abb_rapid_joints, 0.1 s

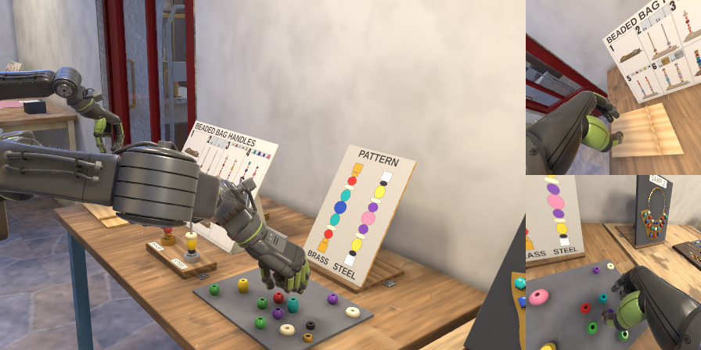R joints 99 71 -121 110 42 -63 120, 501 -405 71, 24 18 -95, 55 -84 -2, 26, tips 15 18 124, 15 75 126, 6 43 74, -10 41 66, -21 40 60. L joints 102 67 -96 108 66 -70 55, 522 330 209, 1 0 -100, -99 -17 -1, 25, tips 15 -27 125, 23 -67 125, 6 -66 126, -10 -40 66, -21 -39 60. Torso joints 378. Base. Camera -145 -1018 547, 66 70 -27, 73 -69 2
T_ROB_R: MoveAbsJ [99.1,71.0,-120.6,109.6,42.1,-63.0,119.8], vmax, fine, tool0;
T_ROB_R: g_MoveTo 26.0;
T_ROB_R: Set_thumb [15.1,18.3,124.3];
T_ROB_R: Set_index [15.0,75.3,125.5];
T_ROB_R: Set_middle [6.1,43.3,74.2];
T_ROB_R: Set_ring [-9.7,40.6,66.0];
T_ROB_R: Set_little [-21.1,39.5,59.6];
T_ROB_L: MoveAbsJ [101.7,67.2,-95.6,108.0,65.9,-70.2,55.2], vmax, fine, tool0;
T_ROB_L: g_MoveTo 24.5;
T_ROB_L: Set_thumb [14.6,-27.1,124.6];
T_ROB_L: Set_index [23.4,-66.7,125.2];
T_ROB_L: Set_middle [6.0,-66.4,125.6];
T_ROB_L: Set_ring [-9.7,-40.0,65.9];
T_ROB_L: Set_little [-21.4,-39.4,59.8];
Set_torso [378.4];
Set_base [0.0,0.0,0.0];

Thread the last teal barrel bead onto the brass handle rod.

T_ROB_R: MoveAbsJ [96.7,70.9,-120.3,106.8,40.5,-60.6,120.2], vmax, fine, tool0;
T_ROB_R: g_MoveTo 26.2;
T_ROB_R: Set_thumb [14.8,17.8,124.4];
T_ROB_R: Set_index [14.9,74.9,125.5];
T_ROB_R: Set_middle [6.3,43.5,73.9];
T_ROB_R: Set_ring [-9.7,40.3,65.2];
T_ROB_R: Set_little [-20.9,39.5,59.7];
T_ROB_L: MoveAbsJ [101.4,67.3,-95.8,108.1,65.6,-69.8,55.4], vmax, fine, tool0;
T_ROB_L: g_MoveTo 24.7;
T_ROB_L: Set_thumb [14.7,-27.1,124.6];
T_ROB_L: Set_index [23.4,-66.8,125.2];
T_ROB_L: Set_middle [6.0,-67.5,124.9];
T_ROB_L: Set_ring [-9.8,-39.9,65.9];
T_ROB_L: Set_little [-20.8,-39.5,59.0];
Set_torso [380.6];
Set_base [-0.1,-0.2,0.0];
